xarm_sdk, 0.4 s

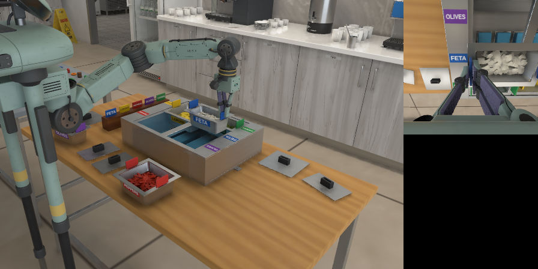R 719 -310 216, 1 2 -100, -1 100 2, 5. Base. Camera -277 -1105 750, 66 60 -44, 68 -73 2
arm.set_servo_cartesian([719.4, -309.9, 215.7, 179.0, 0.3, -179.5])
arm.set_gripper_position(33)
base.move(0.0, 0.0, 0.0)

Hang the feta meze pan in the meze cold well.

arm.set_servo_cartesian([717.2, -308.0, 209.8, 178.4, 0.3, -179.5])
arm.set_gripper_position(0)
base.move(0.0, -0.1, 0.0)
